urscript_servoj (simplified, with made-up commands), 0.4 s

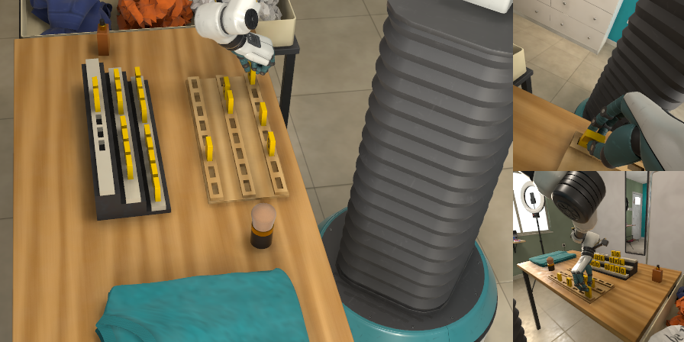R joints -27 54 101 75 -100 -117, 111 -446 59, -20 -16 -97, -63 78 0, 6, tips 15 36 124, 24 56 126, 6 58 125, -10 40 62, -21 39 56. Torso joints 437. Base. Camera 1541 267 1322, -64 -30 -71, -48 87 6
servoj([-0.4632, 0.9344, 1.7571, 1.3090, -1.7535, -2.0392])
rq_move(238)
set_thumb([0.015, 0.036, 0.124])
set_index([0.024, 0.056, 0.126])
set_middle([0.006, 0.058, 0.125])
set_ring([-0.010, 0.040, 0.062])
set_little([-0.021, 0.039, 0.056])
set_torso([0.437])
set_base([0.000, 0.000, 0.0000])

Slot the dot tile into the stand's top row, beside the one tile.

servoj([-0.6107, 1.3448, 1.7955, 1.7883, -1.4373, -1.8792])
rq_move(255)
set_thumb([0.017, 0.050, 0.120])
set_index([0.023, 0.048, 0.123])
set_middle([0.006, 0.053, 0.123])
set_ring([-0.010, 0.040, 0.058])
set_little([-0.021, 0.040, 0.053])
